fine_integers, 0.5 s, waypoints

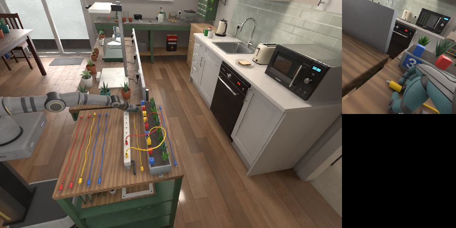R 698 261 800, -1 41 -91, 100 3 0, 12, tips 14 22 90, 14 57 92, 5 36 63. Base. Camera 696 -763 1595, 22 75 -63, 97 -24 6
69762,26093,80000,-19521,-20202,-4173,1238,1415,2171,9031,1421,5706,9158,505,3633,6255,0,0,0

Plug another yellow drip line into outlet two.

69763,26083,79992,-19521,-20201,-4174,295,1481,2692,9038,1548,4757,9172,512,3629,6184,1,-20,-1
